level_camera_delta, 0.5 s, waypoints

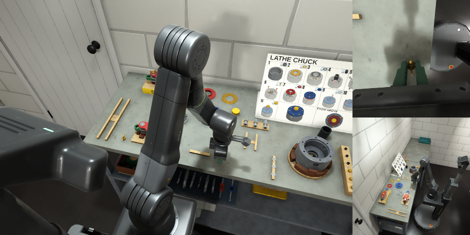R 122 885 556, 0 100 0, -22 0 -98, 16. Base. Camera 921, -5 75 67, 100 7 0

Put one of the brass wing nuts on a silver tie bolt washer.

R424434544500440500493 B500500500
